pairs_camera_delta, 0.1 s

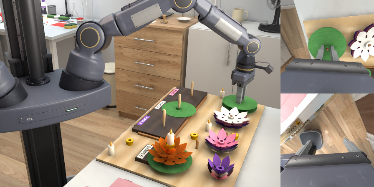R -521 55 602, 0 91 42, -87 20 -44, 110. L 398 22 1237, -1 91 42, -62 33 -71, 21. Base. Camera 585, 0 -91 -42

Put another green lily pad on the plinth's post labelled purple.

R: position x=+0 y=+0 z=+0 rotation rx=+0.0 ry=+0.0 rz=-0.1 | L: position x=-2 y=-37 z=-19 rotation rx=+0.0 ry=+0.0 rz=-0.1 grip=-5 | base forward=+0 left=+0 turn_left=+0.0
